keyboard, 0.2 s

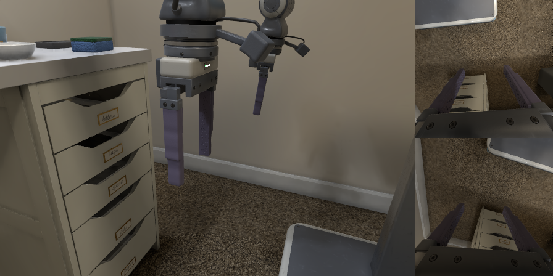R 140 191 697, -7 99 8, -22 7 -97, 80. L -18 169 327, 0 100 0, -38 0 -92, 80. Camera 797, 1 39 92, 100 -2 0

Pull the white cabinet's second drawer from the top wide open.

R> a10 f3 w1 i4 q7 j2
